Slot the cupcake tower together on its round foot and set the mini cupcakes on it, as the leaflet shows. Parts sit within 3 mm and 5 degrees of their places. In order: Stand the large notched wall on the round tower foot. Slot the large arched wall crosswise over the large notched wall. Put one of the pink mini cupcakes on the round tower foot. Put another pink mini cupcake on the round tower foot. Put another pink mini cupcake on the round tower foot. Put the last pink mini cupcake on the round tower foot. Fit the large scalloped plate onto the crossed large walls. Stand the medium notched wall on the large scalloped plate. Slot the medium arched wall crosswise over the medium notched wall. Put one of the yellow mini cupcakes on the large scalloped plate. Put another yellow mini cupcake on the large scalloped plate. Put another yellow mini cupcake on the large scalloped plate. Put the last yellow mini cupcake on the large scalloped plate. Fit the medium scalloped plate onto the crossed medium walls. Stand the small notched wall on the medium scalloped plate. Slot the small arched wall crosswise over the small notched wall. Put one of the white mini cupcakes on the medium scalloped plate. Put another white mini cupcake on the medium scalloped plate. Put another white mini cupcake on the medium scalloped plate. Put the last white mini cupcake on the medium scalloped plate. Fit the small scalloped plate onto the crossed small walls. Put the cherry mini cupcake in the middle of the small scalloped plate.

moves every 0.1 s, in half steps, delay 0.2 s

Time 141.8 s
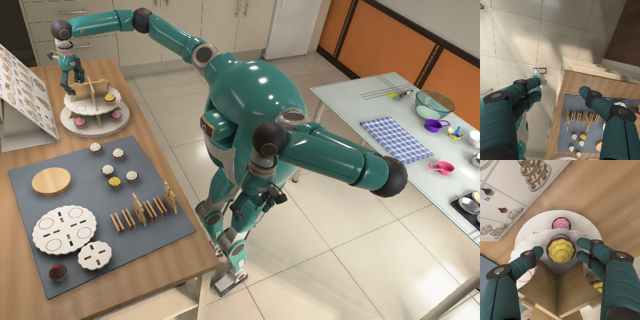C544 R357715560501600500518500598051t500465645i512533646m488534646e421656599 L526677392500600500419500441059t500539645i512462646m488463646e599638394

R515410479500494500500
R525430461500486500500
R532462446500476500500
R537490440500466500500
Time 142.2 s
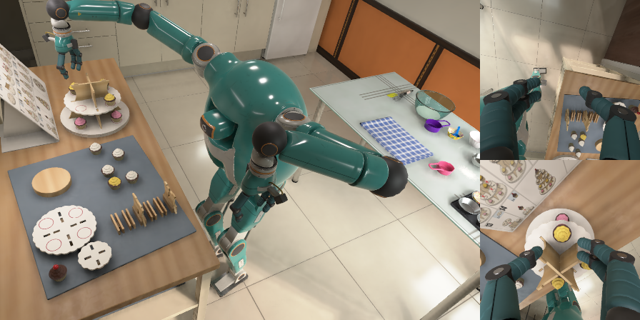C544 R359696558500600499516500599054t500464645i512535646m488535646e421651597 L526677392499600500419500441059t500539645i512462646m488463646e599638394

R543514432500462500500
R547528425500462500500e492504488
R549534422501460498500e488506483
R549532419500460500500
